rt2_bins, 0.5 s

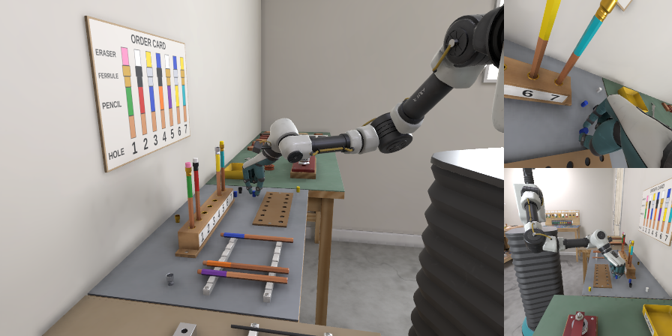R 403 -560 911, 0 -1 -100, 61 -79 0, 2, tips 15 34 124, 16 58 125, 6 44 72, -10 41 64, -21 40 58. Base. Camera 612 414 1254, -20 -95 -26, -98 21 -1

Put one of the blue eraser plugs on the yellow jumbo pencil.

0 151 132 194 134 153 168 255 128 128 128 128 128 128 128 128 128 128 128 128 128 128 128 128 128 128
